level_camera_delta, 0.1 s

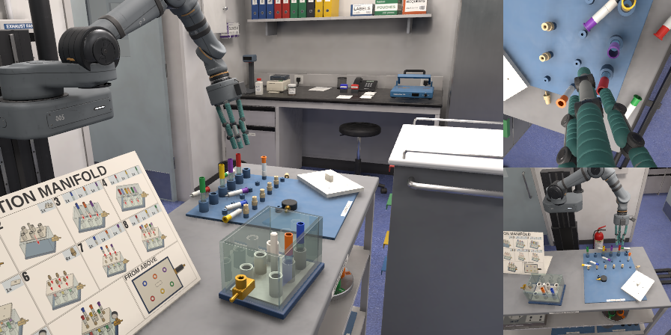R -46 360 1339, 27 95 -13, -83 16 -54, 32. Base. Camera 509, -1 31 95, 100 3 0

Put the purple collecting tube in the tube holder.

R483497480509503516500 B500500500
